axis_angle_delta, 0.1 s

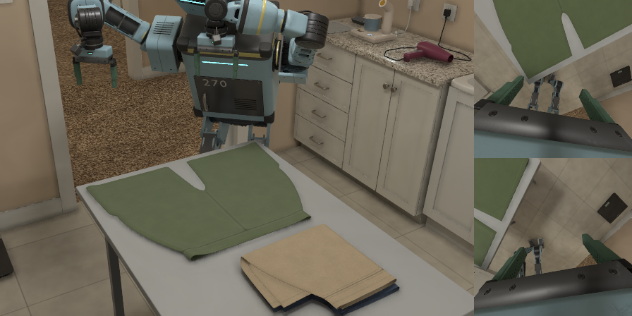R 472 -369 1065, 0 0 -100, 0 -100 0, 110. L 431 23 1115, 0 0 -100, 0 -100 0, 110. Base. Camera 2074 376 1723, -87 -15 -48, -18 98 2

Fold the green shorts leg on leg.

right position: 0.0 -0.1 0.0
left position: 0.0 -0.1 0.0
base: 0.4 2.9 -3.8
